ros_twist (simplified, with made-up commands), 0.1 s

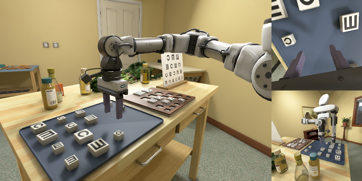R 660 123 62, 0 0 -100, 100 -5 0, 58. Base. Camera 284 430 288, 63 -72 -29, -75 -66 1

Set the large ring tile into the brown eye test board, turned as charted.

twist: {linear: {x: 0.026, y: 0.263, z: -0.023}, angular: {x: 0.00, y: 0.00, z: 0.00}}
gripper: {position: 0.058}
cmd_vel: {linear: {x: 0.000, y: 0.000}, angular: {z: 0.00}}
